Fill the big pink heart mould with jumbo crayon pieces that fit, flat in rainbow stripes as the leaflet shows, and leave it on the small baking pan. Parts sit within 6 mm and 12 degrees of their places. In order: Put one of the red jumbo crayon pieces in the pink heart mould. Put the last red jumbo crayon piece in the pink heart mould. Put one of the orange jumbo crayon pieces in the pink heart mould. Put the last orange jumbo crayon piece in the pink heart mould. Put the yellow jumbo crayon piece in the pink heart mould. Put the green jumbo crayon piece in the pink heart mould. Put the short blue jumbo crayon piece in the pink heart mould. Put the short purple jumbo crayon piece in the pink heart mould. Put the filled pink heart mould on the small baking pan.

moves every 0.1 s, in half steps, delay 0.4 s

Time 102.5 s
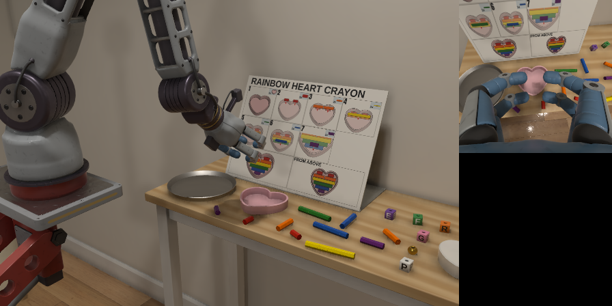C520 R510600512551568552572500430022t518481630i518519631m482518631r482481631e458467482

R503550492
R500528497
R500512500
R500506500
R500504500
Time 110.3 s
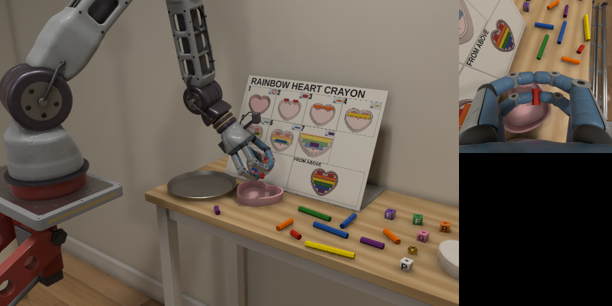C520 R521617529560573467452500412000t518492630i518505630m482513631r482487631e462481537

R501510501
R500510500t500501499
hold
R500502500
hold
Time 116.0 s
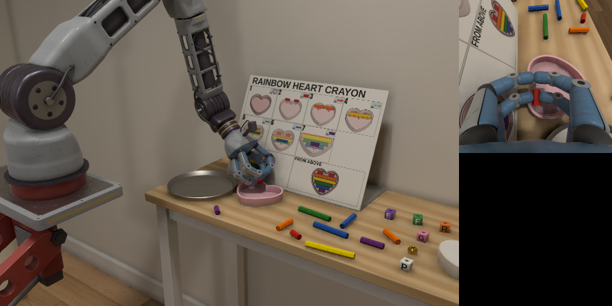C520 R520627545553570452432502427000t518492630i518505630m482513630r482489630e463494553

hold
Rt500500499i500499499m500498499r500501499
Rt500495500i500507500m500501500r500497500
Rt500490501i500514500m500505500r500494500
Rt500490501i500515501m500506500r500493501
Rr500492501
Ri500505500r500493501
Ri500501500r500493501
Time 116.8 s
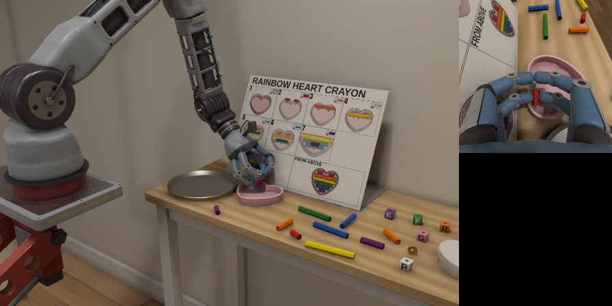C520 R520627545553570452432502427002t518489630i518507630m482513630r482488630e463494553

hold
Rt500501500r500494501
R504496504496502501500r500494501
R504492504
R503486506
R503486503497502500500r500494500
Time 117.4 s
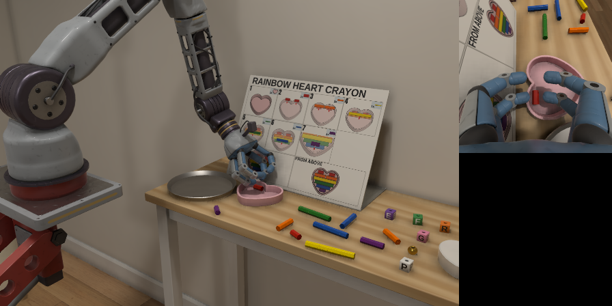C520 R520627545553570452432502427024t518480631i518520631m482519630r482482630e463494553

hold
R501498501
Rr500499500
hold
R501494501r500500501
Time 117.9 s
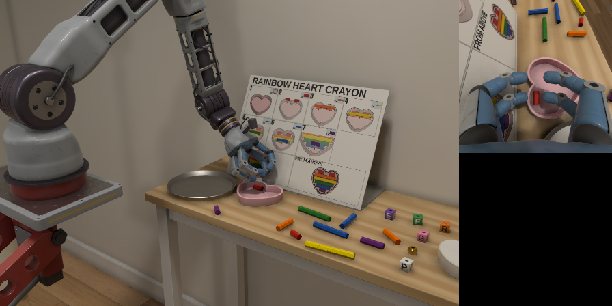C520 R521624545553569450432500427022t518481631i518520631m482519630r482478631e462493552

R501486501
R504476487500502500500r500501500
R509472466500506500500r500503499
R514476435500510500500
R520488410499512499500
R524498391499514499500r500501500
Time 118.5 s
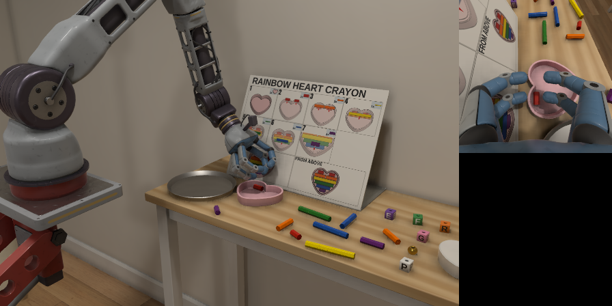C520 R521621544553569450431500427022t518481631i518520631m482519630r482478631e461491551

R528504387499514499500
R527506385499514499500
R527508385497514500500
R527506385496514499500
R527508385497514497500
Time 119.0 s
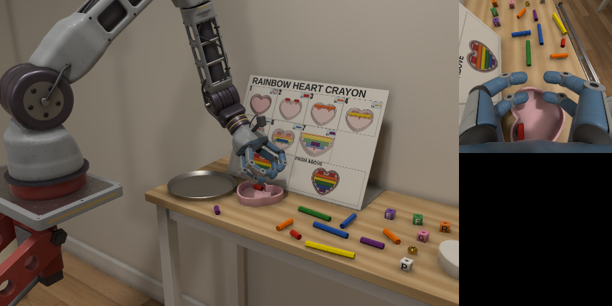C520 R526619521548568444424500435022t518481631i518520631m482519630r482481630e468487538

R524512391499514499500
R524514400499514499500
R520518424499510499500
R511524452499506499500
R504526479
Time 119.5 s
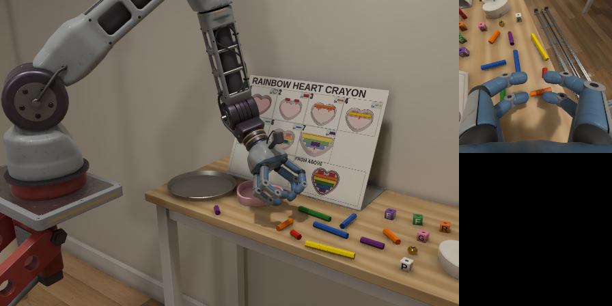C520 R533621492541567438416500445022t518481631i518520631m482519630r482481631e478489521

R501520493
R501512499
R500510500
hold
hold
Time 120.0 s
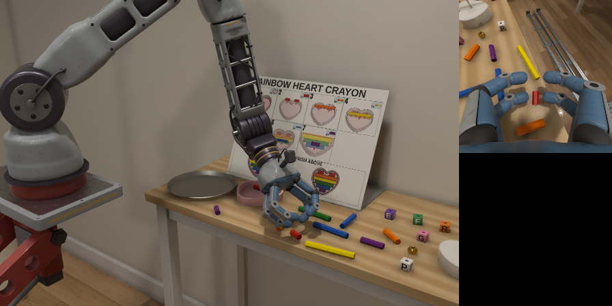C520 R536626480538566435414500449022t518481631i518520631m482519630r482481631e484494514

hold
R500512500500504500500
R501524499500506500500
R501526499
R499518499
R500512500
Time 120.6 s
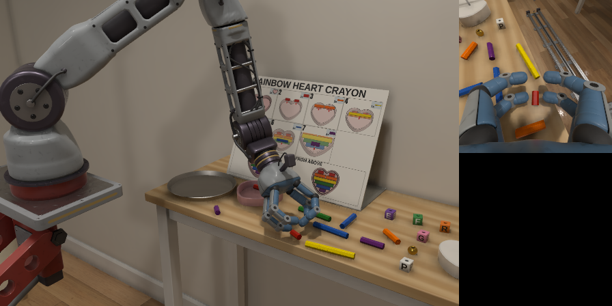C520 R536628480538566435414500449022t518481631i518520631m482519630r482481631e485496514

R500510500
hold
hold
Rt500501500i500498500m500499500r500501500
Rt500505500i500495500m500495500r500505500
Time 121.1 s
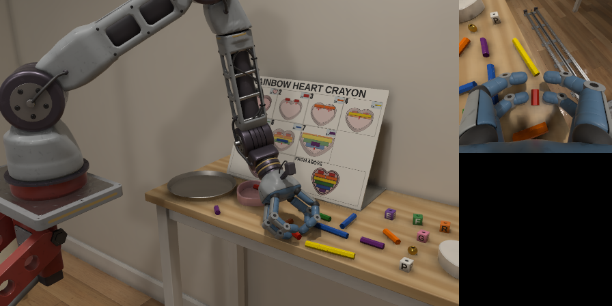C520 R536633480536566434412500452022t518481631i518520631m482519630r482481631e488500515

Ri500495500
Rt500504500i500495500m500495500r500505500
Rt500503500i500495500m500495500r500505500
Ri500495500m500495500r500505500
Rt500503500i500495500m500501500r500499500
Rt500503500i500495500m500501500r500499500
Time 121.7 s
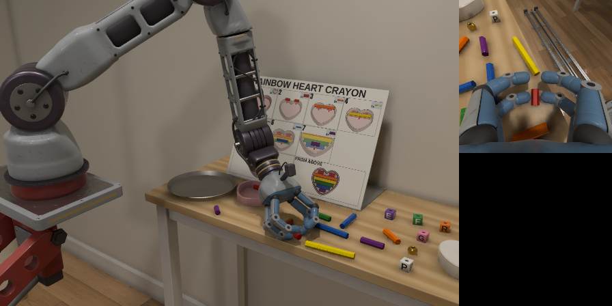C520 R536633480536566434413500452013t518486631i518515631m482515630r482485630e488500515

Rt500504500i500495500
Rt500504500i500495500
Rt500504500
Rt500504500
Rt500500499i500498498m500498499r500502499
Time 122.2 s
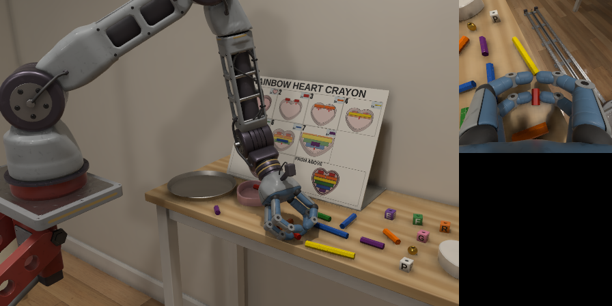C520 R536633480536566434413500452002t518490631i518508631m482514631r482486630e488500515

Rt500500498i500496497m500497498r500503498
Rt500501498i500495497m500496498r500504498
R500494500m500496499r500504499
R500484500
R500472500
R500468500
R500476500
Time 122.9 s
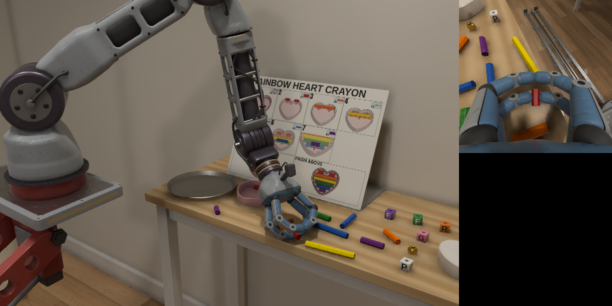C520 R536633480536566434413500452000t518492630i518505630m482513630r482487630e488500515

R500490500
hold
hold
R500490508500498500500
R497478523500496500500
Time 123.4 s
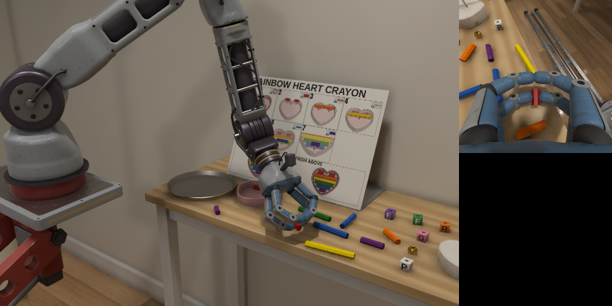C520 R536627480536566434413500452000t518492630i518505630m482513631r482487630e485495514

R494464551500492500500
R491460576500488500500
R489466599500484500500t500501499i500497499
R487480609500482500500
R489492616500482500500
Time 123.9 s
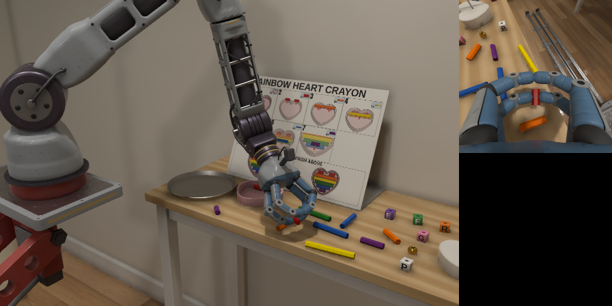C520 R535623485538566435414500449000t518492630i518505630m482513631r482487630e481492517

R489500616500482500500i500498498
R489506613500482500500
R487512609500482500500
R490520598500484500500
R491524579501486501500
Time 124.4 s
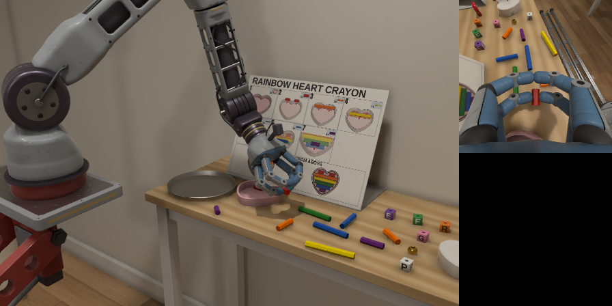C520 R533618513548566442423500437000t518492630i518504631m482513631r482487630e472488533

R496522547
R499516521500496500500
R500512506
R500508503
hold
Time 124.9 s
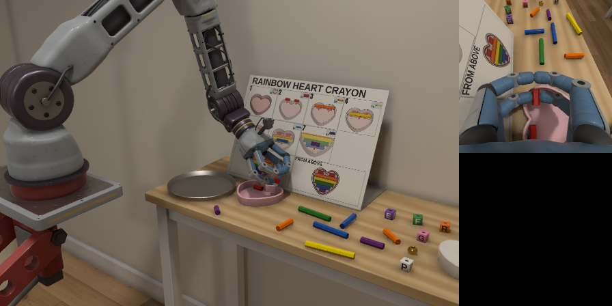C520 R530622534554566448431500428000t518492630i518505630m482513631r482487630e468492545

hold
hold
R500506500500498500500
R500510500
R500512500
R500510500
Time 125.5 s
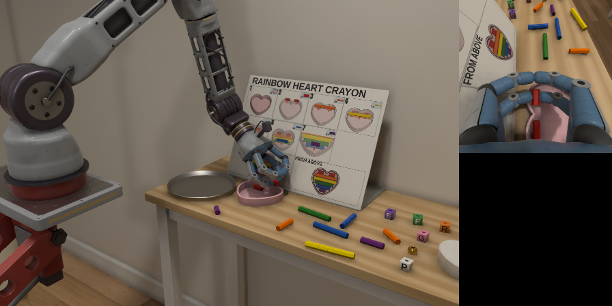C520 R530624536555566448432500427000t518492630i518505630m482513631r482487630e468495547

hold
hold
hold
Rt500500499i500499499m500498499r500502499
Rt500495500i500506500m500501499r500499499
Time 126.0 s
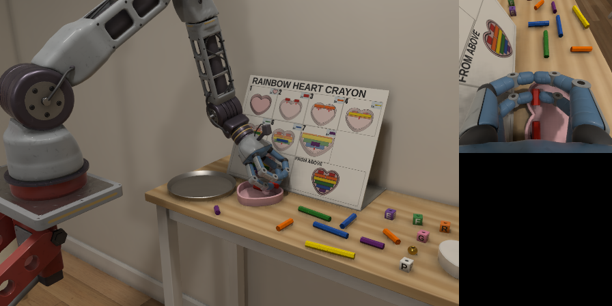C520 R530627536555566449432500426000t518492630i518505630m482513631r482487630e469496548

Rt500490501i500513500m500505500r500495500
Rt500490501i500514501m500506500r500494500
hold
hold
hold
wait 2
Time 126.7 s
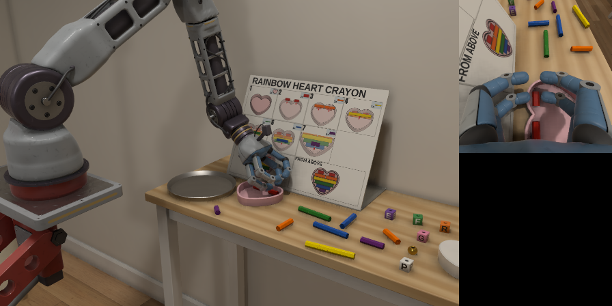C520 R530627536555566449432500426020t518481631i518518631m482518631r482482630e469496548

R499496501r500498501
R499490501t500501500
R500484500
R501486499
R500492500r500501500
R500498500
hold
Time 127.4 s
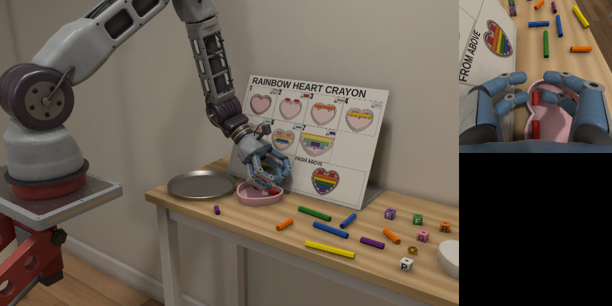C520 R530625536555566449433500426023t518481631i518519631m482519631r482480631e468495547

hold
R499496496500494500500
R499492490500488500500
R501488479500480500500
R504488470500470500500
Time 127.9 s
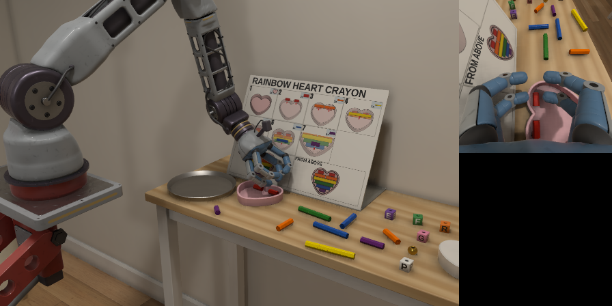C520 R530624536555566449432500426022t518481631i518519631m482519631r482481631e468494547

R501488465499464499500
R499492462499460499500
R499496462500460497500
R500496460501460499500
R501498462501460499500
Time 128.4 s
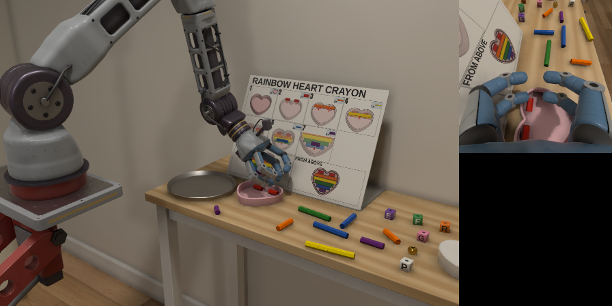C520 R531621531565565461449499414022t518481631i518519631m482519631r482481631e468489540

R501498462499460499500
R500500463499460499500
R500498463500460497500
R500500463501460499500
R500502463501458499500
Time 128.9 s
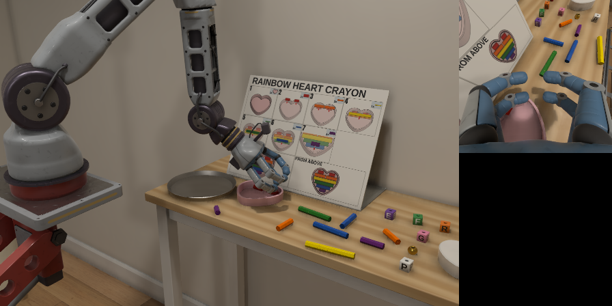C520 R531620522575564483478500402022t518481631i518519631m482519631r482481631e472486529

R500500463501458499500
R499500462501460499500
R499502462501460499500
R499504462501458499500
R499506462501458499500
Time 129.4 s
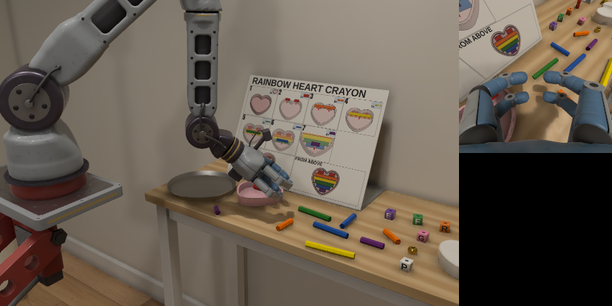C520 R531620513576563513517500401022t518481631i518519631m482519631r482481631e479486504

R499506462501460499500
R499508462501460499500
R499512462501460499500
R497518466501464499500
R499522473500472500500
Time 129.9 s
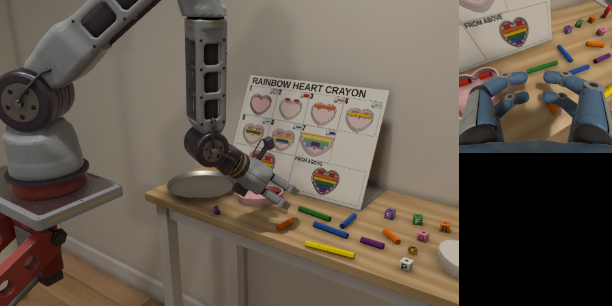C520 R531621505569562537547500412022t518481631i518519631m482519631r482481631e480487485

R499520484500482500500
R500516494
R499512499
R500508500
hold
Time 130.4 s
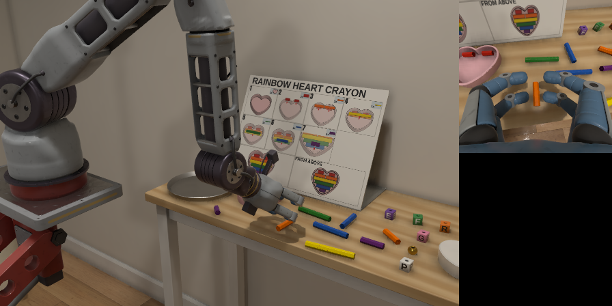C520 R530625497556561556571500429022t518481631i518519631m482519631r482481631e481492467

hold
hold
R500512500
R497524500
R499526501
R500520500
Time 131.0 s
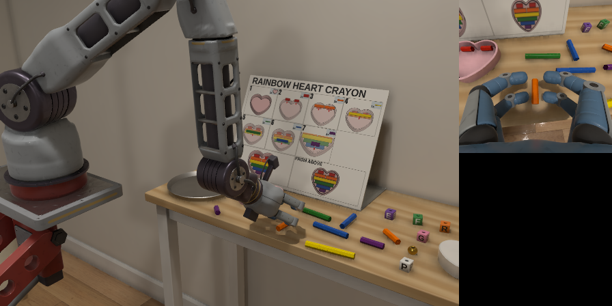C520 R530627497555561557572500430022t518481631i518519631m482519631r482481631e482495465

R501512499
R500508500
hold
hold
Rr500499500
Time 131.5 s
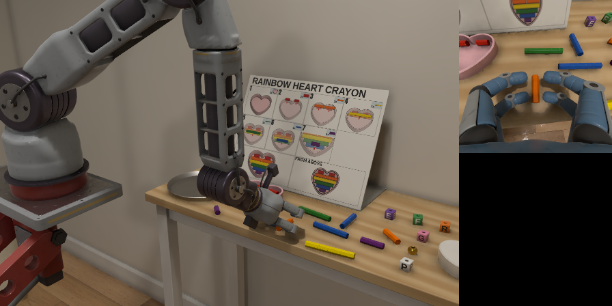C520 R530632497555561557572500431022t518481631i518519631m482519631r482481631e485499465

hold
Rt500502500i500498500m500498500r500502500
Rt500505500i500495500m500495500r500505500
Ri500495500
Rt500504500i500495500m500495500r500505500
Rt500503500i500495500m500495500r500505500
Rt500503500i500495500m500495500r500505500
Rt500503500i500495500m500500499r500499500
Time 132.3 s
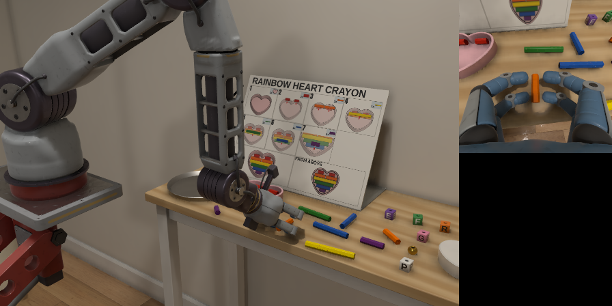C520 R530633497555561557572500430019t518483631i518518631m482517631r482483631e485500465

Rt500504500i500495500r500499500
Rt500504499i500495499m500501499r500499499
Rt500504500i500495500
Rt500504500
Rt500501500i500499500
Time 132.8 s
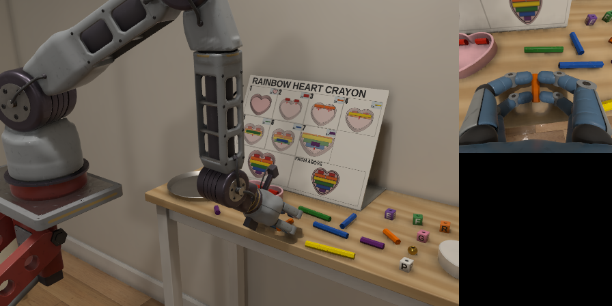C520 R530632497555561557572500430005t518489631i518510631m482514631r482487631e485500465

Rt500500498i500497497m500497498r500504498
R500494500t500500498
R500486500t500502499i500496498m500496499r500504499
R499472499t500502499
R500466500
R500474500
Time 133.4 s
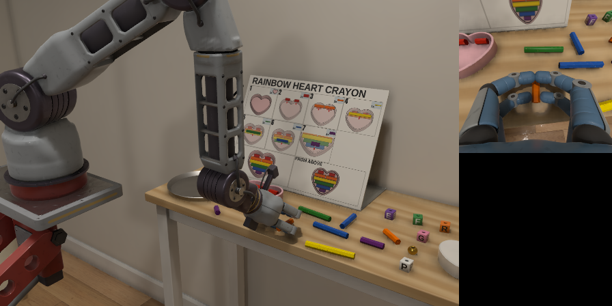C520 R530633497555561557572500430000t518492631i518506631m482514630r482487630e485500465

Ri500497498
hold
hold
R500494503500502500500
R499486510500508500500
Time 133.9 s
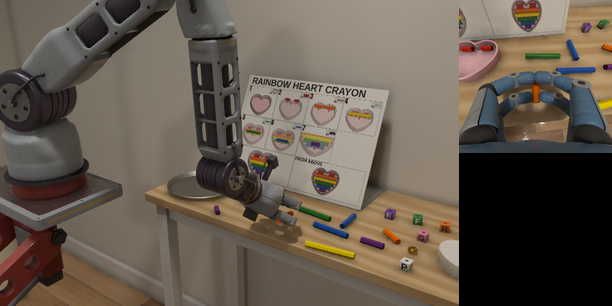C520 R530627497555561557572500430000t518493630i518505631m482513630r482487630e482494466

R496474524499518501500
R494468534499528501500
R491470540497534503500
R490480541499538504500t500501499
R490486544499538504500
R490490544497538506500
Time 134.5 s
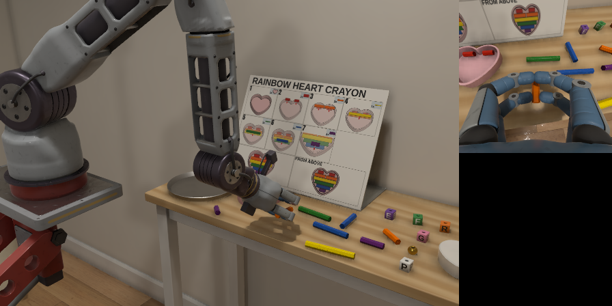C520 R529623500559562551566500425000t518493630i518505630m482513630r482487630e480489472

R491492542497538506500
R491494542497538506500
R490498541496538507500
R490498541497538508500
R490500541499538510500
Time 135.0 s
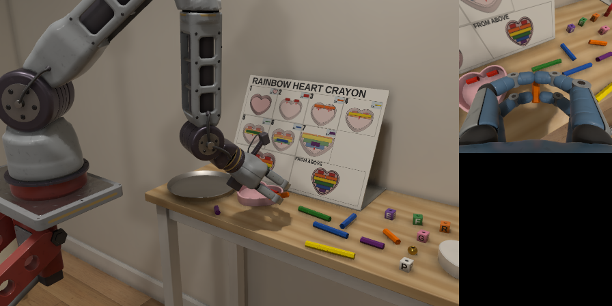C520 R527619509569565531541500409000t518492630i518505630m482513630r482487630e478484489

R490500541499538510500
R490500541499538510500
R490500541500538511500
R491502540501538513500i500498498
R490502538503536514500
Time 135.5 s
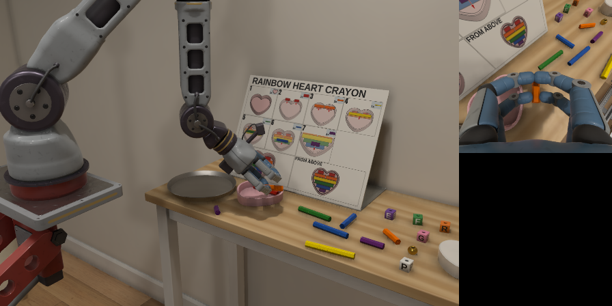C520 R525618519571571504506500400000t518492630i518505630m482513630r482487630e470479516

R490504538504536513500i500498499
R490504538504536513500
R489504540506536514500
R489504537506536514500
R489504537508536514500
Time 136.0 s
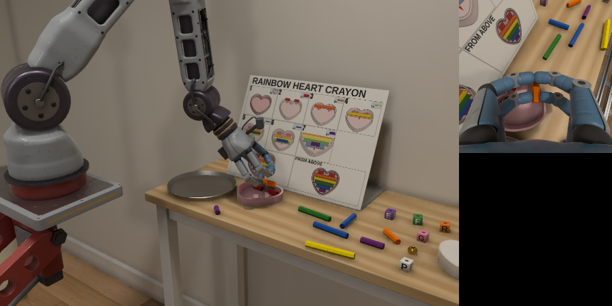C520 R522619528562577485476500403000t518492630i518505630m482513630r482487630e464478528

R489506537508534514500
R490506533508532514500
R491510528508526511500
R494510517506516506500
R496510507503508503500
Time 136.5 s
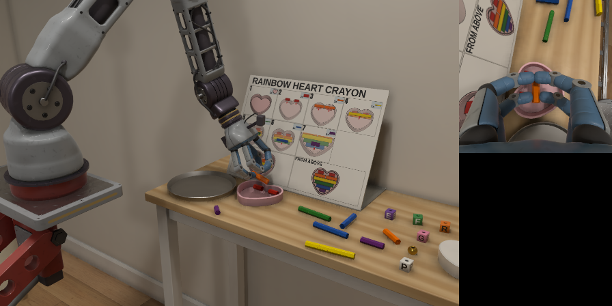C520 R518620539544585471445500417000t518492630i518505630m482513630r482487630e460479536

R499510501
R500508500
hold
hold
hold
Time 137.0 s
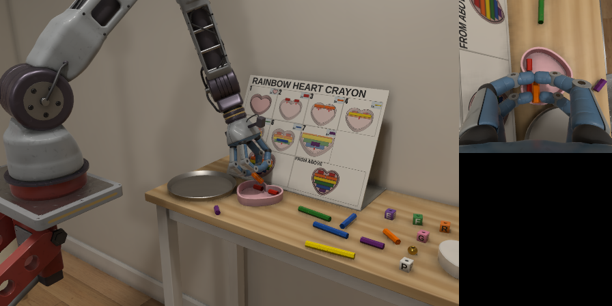C520 R516622544533589469432500426000t518492630i518505630m482513630r482487630e461481538

R501506499500502500500
R501514499500506500500
R501522499
R500524500
R500522500
R500516500
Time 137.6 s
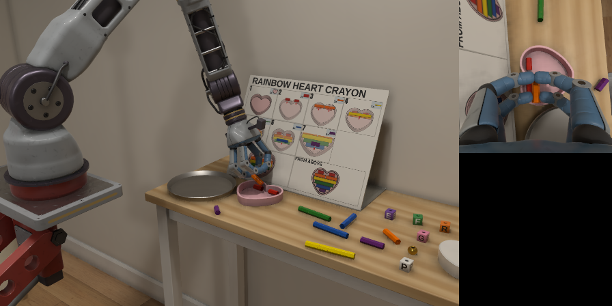C520 R516624544533589469432500427000t518492630i518505630m482513630r482487630e462482539

R500508500
hold
hold
hold
Rt500498500i500502499m500499499r500501499
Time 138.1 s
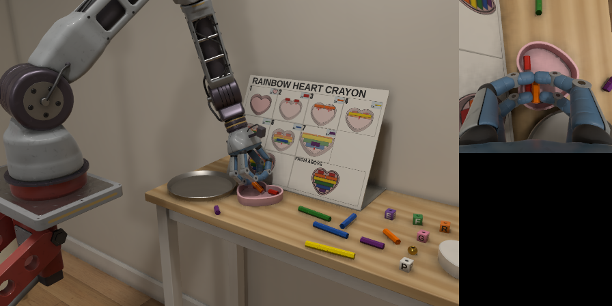C520 R516629543532589468430500428000t518492630i518505630m482513630r482487630e465486541

Rt500492501i500509501m500503500r500497500
Rt500489501i500513501m500505500r500494500
Rm500506500r500494500
Ri500507500m500504500
Rr500498500
hold
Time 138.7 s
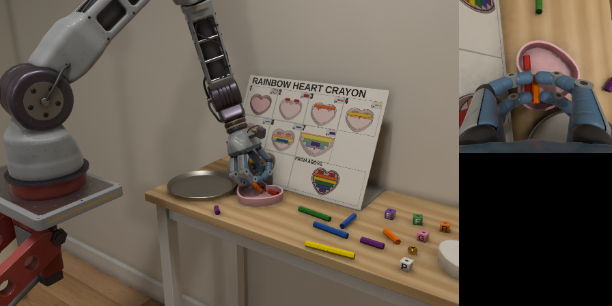C520 R516629543532589469430500428011t518485631i518512631m482515630r482485630e465486541

hold
R500496500
R500492500
R500486500
R500484500
hold
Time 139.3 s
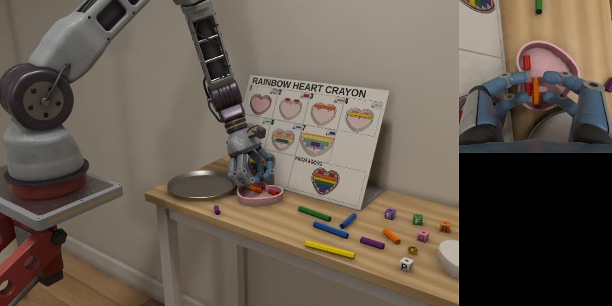C520 R516629543532589469430500428022t518481631i518519631m482519631r482481631e465486541

hold
hold
hold
R510494493499502499500
R523488480496506496500
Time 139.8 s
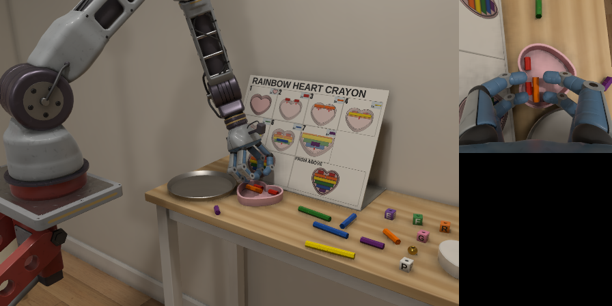C520 R516626543532589469430500428022t518481631i518519631m482519631r482481631e464484540

R545484458492510492500
R565482438486514489500
R579486424484518487500
R584488419484520487500
R585494418486522489500
R586494419489520492500
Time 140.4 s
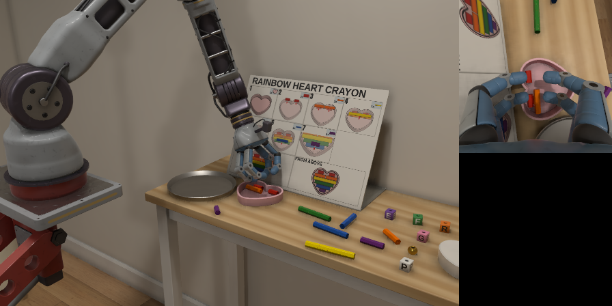C520 R523624537534587463427500432022t518481631i518519631m482519631r482481631e465484538

R586498419492520494500
R585498418493520496500
R586500417497520497500
R586502417500520500500
R586504417503520500500
